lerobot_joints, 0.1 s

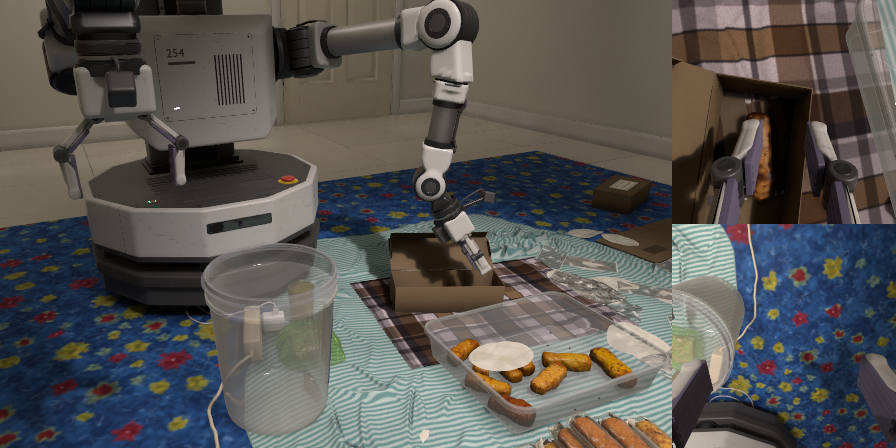R joints 129 -1 62 0 -67 1, 677 -248 434, 0 0 -100, 0 -100 0, 96. L joints 105 26 110 32 42 -165, 483 469 108, 32 44 -84, 92 -36 16, 30. Torso joints 22. Camera 1297 -309 611, -83 43 -35, 46 89 0
{"right_j1.pos": 128.9, "right_j2.pos": -0.9, "right_j3.pos": 62.3, "right_j4.pos": -0.1, "right_j5.pos": -66.7, "right_j6.pos": 0.8, "right_grip.pos": 100, "left_j1.pos": 104.9, "left_j2.pos": 25.6, "left_j3.pos": 110.4, "left_j4.pos": 31.9, "left_j5.pos": 41.7, "left_j6.pos": -165.5, "left_grip.pos": 31, "t1.pos": 21.8}

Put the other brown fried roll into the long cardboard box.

{"right_j1.pos": 128.9, "right_j2.pos": -0.9, "right_j3.pos": 62.3, "right_j4.pos": -0.1, "right_j5.pos": -66.7, "right_j6.pos": 0.7, "right_grip.pos": 100, "left_j1.pos": 108.0, "left_j2.pos": 24.0, "left_j3.pos": 109.5, "left_j4.pos": 26.9, "left_j5.pos": 38.4, "left_j6.pos": -162.9, "left_grip.pos": 50, "t1.pos": 21.7}
